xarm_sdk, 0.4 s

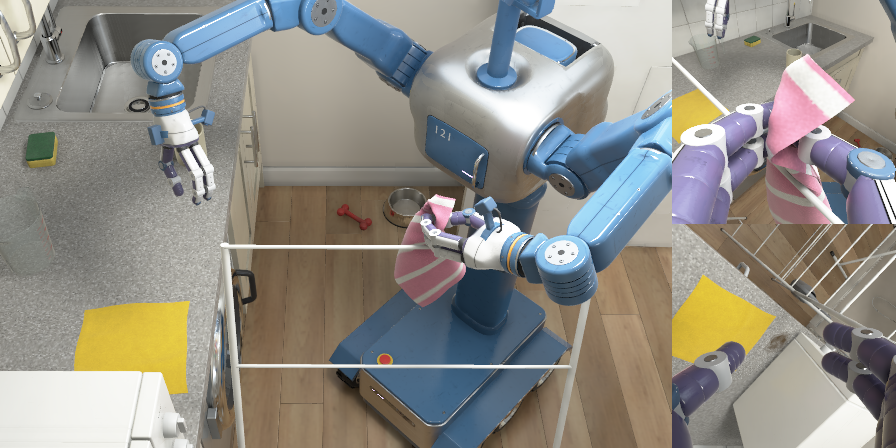R 678 -218 337, 20 42 -89, -9 91 41, 54, tips 0 -36 146, 12 35 147, -12 35 147. L 504 193 441, -1 -93 -37, -100 1 0, 0, tips 0 8 146, 12 -5 147, -12 -4 147. Camera 1139 616 1304, -46 -46 -76, -71 71 0
right.set_servo_cartesian([678.0, -218.1, 336.9, 155.1, 12.5, -179.9])
right.set_gripper_position(366)
right.move_thumb(0.0, -36.5, 145.5)
right.move_index(11.5, 35.0, 146.7)
right.move_middle(-11.5, 34.9, 146.6)
left.set_servo_cartesian([503.7, 193.2, 440.6, -179.8, -68.3, -90.8])
left.set_gripper_position(0)
left.move_thumb(0.0, 7.8, 145.9)
left.move_index(11.5, -4.7, 147.1)
left.move_middle(-11.5, -4.4, 147.3)

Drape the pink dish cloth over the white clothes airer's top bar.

right.set_servo_cartesian([711.4, -251.7, 251.1, 163.2, 15.1, -178.6])
right.set_gripper_position(369)
right.move_thumb(0.0, -36.7, 145.5)
right.move_index(11.5, 35.6, 146.2)
right.move_middle(-11.5, 35.2, 146.7)
left.set_servo_cartesian([526.1, 237.2, 405.0, -180.2, -67.8, -89.1])
left.set_gripper_position(4)
left.move_thumb(0.0, -25.6, 122.8)
left.move_index(11.5, 22.1, 130.7)
left.move_middle(-11.5, 22.2, 131.0)
